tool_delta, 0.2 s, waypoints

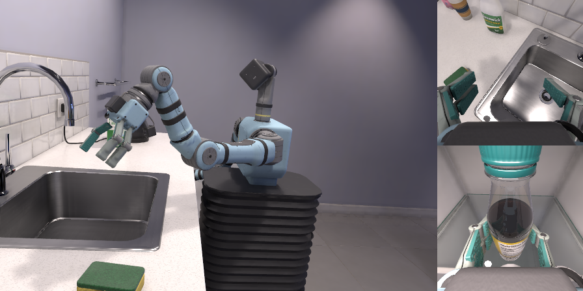R -349 658 1658, -89 44 -13, -15 0 99, 61. L -257 190 670, -48 76 -45, -65 4 76, 120. Camera 1278, 2 21 98, 100 -9 0

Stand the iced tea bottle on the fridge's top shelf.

R502507506496500501491 L500499499499499500500
